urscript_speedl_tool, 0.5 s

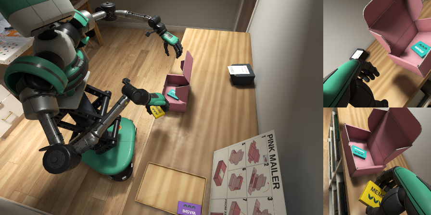R -62 667 512, 0 100 -1, 84 1 55, 47, tips 16 13 124, 21 75 125, 4 75 125, -12 75 122, -27 77 109. L 33 655 928, 13 99 -9, -81 16 56, 57, tips 15 -11 124, 21 -83 125, 4 -83 126, -12 -83 121, -27 -85 109. Base. Camera 1591, -4 79 62, 100 6 0

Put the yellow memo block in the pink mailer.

speedl(in_tool([0.127, 0.107, -0.010, 0.00, 0.00, -0.43]), a=5) # right
rq_move(168) # right
set_thumb([0.000, 0.000, 0.000]) # right
set_index([0.000, 0.000, 0.000]) # right
set_middle([0.000, 0.000, 0.000]) # right
set_ring([0.000, 0.000, 0.000]) # right
set_little([0.000, 0.000, 0.000]) # right
speedl(in_tool([0.000, 0.000, 0.000, 0.00, 0.00, 0.00]), a=5) # left
rq_move(104) # left
set_thumb([0.000, 0.000, 0.000]) # left
set_index([0.000, 0.000, 0.000]) # left
set_middle([0.000, 0.000, 0.000]) # left
set_ring([0.000, 0.000, 0.000]) # left
set_little([0.000, 0.000, 0.000]) # left
set_base([0.000, 0.000, 0.000])
